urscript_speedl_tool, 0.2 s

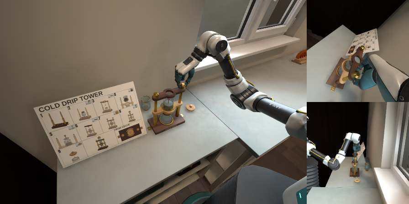R 149 409 549, 0 100 0, -94 0 -35, 10, tips 14 29 125, 16 63 126, 6 45 70, -10 41 63, -21 41 56. Base. Camera 662, 1 69 72, 100 -1 0

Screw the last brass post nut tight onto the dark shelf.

speedl(in_tool([0.000, 0.000, 0.000, 0.00, 0.00, 0.00]), a=5)
rq_move(217)
set_thumb([-0.007, -0.053, 0.010])
set_index([-0.005, 0.050, 0.010])
set_middle([0.000, 0.000, 0.000])
set_ring([0.000, 0.000, 0.000])
set_little([0.000, 0.000, 0.000])
set_base([0.000, 0.000, 0.00])
